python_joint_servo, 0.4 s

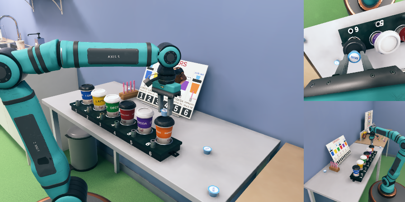R joints 13 -19 110 0 89 -36, 455 -90 178, 0 0 -100, -39 92 0, 36. Base. Camera 60 -871 572, 37 85 -37, 92 -39 2
arm.servo_j([0.223, -0.323, 1.913, -0.002, 1.549, -0.625])
arm.gripper.move(0.036)
base.move(0.000, 0.000, 0.000)

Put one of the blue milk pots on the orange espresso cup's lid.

arm.servo_j([0.224, -0.324, 1.923, 0.000, 1.539, -0.625])
arm.gripper.move(0.032)
